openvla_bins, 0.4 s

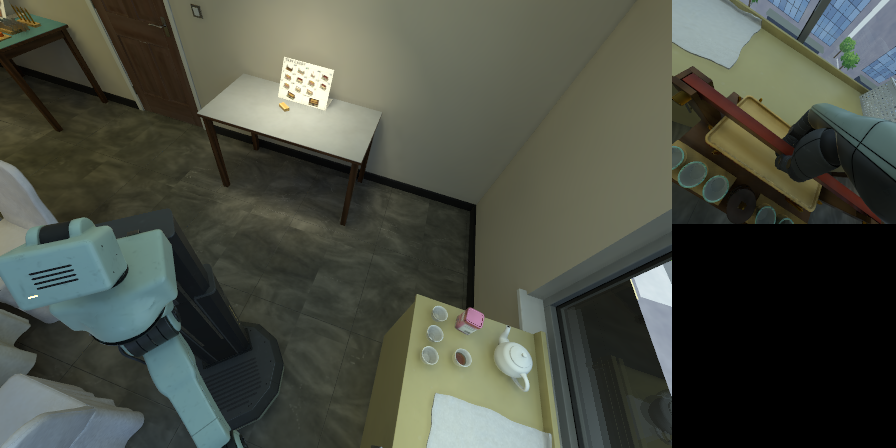R -57 884 666, -32 44 84, 77 63 -4, 0, tips 20 53 147, 26 69 150, 5 61 148, -16 67 146. Base. Camera 1303, 10 -59 -80

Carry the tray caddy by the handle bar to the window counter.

128 128 128 128 128 128 0 128 128 128 128 128 128 128 128 128 128 128 128 216 132 145
